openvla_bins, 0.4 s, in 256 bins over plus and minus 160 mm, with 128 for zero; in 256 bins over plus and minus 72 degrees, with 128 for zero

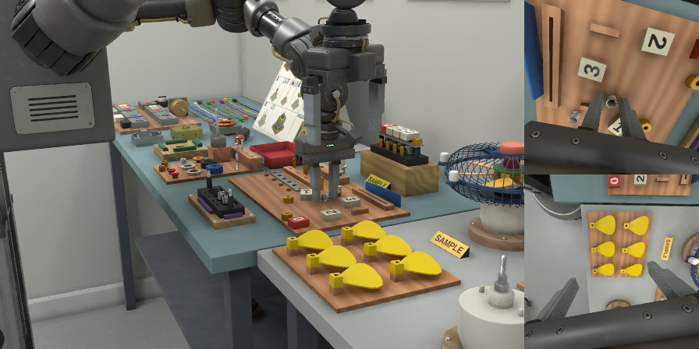R 122 -65 919, 3 96 29, 81 -19 55, 110. L 126 39 1264, 3 96 28, -93 13 -34, 27. Base. Camera 1274, -3 -96 -28

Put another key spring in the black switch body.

128 128 128 128 128 128 255 128 128 128 128 128 128 0 128 128 128
